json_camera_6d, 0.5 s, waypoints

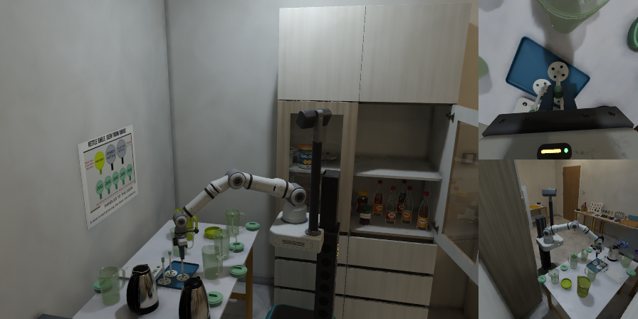R -319 540 2212, 1 96 27, 34 25 -90, 17. Base. Camera 1255, -1 -96 -27
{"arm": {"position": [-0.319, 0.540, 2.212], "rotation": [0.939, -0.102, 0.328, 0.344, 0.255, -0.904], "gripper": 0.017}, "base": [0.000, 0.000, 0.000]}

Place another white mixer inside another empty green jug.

{"arm": {"position": [-0.280, 0.385, 2.182], "rotation": [0.930, -0.106, 0.351, 0.367, 0.251, -0.896], "gripper": 0.000}, "base": [0.000, 0.000, 0.000]}
